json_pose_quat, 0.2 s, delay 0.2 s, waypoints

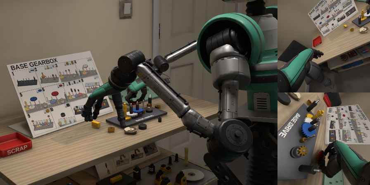R 617 -75 34, 32 -15 -93, 47 88 2, 6, tips 18 31 106, 19 60 107, 6 44 68, -10 41 60, -21 41 54. L 315 456 174, 0 0 -100, -100 0 0, 96, tips 15 12 123, 21 -106 124, 4 -106 125, -13 -107 122, -28 -104 102. Base. Camera -414 1284 580, 57 -77 -28, -80 -59 0
{"right": {"position": [0.617, -0.075, 0.034], "rotation": [0.178, 0.238, 0.954, -0.033], "gripper": 0.006, "thumb": [0.018, 0.031, 0.106], "index": [0.019, 0.060, 0.107], "middle": [0.006, 0.044, 0.068], "ring": [-0.010, 0.041, 0.060], "little": [-0.021, 0.041, 0.054]}, "left": {"position": [0.315, 0.456, 0.174], "rotation": [0.000, 0.707, -0.707, 0.000], "gripper": 0.096, "thumb": [0.015, 0.012, 0.123], "index": [0.021, -0.106, 0.124], "middle": [0.004, -0.106, 0.125], "ring": [-0.013, -0.107, 0.122], "little": [-0.028, -0.104, 0.102]}, "base": [0.000, 0.000, 0.000]}

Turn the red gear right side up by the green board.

{"right": {"position": [0.612, -0.098, 0.040], "rotation": [0.042, 0.316, 0.948, 0.003], "gripper": 0.003, "thumb": [0.018, 0.032, 0.105], "index": [0.019, 0.058, 0.106], "middle": [0.006, 0.044, 0.067], "ring": [-0.010, 0.042, 0.059]}}
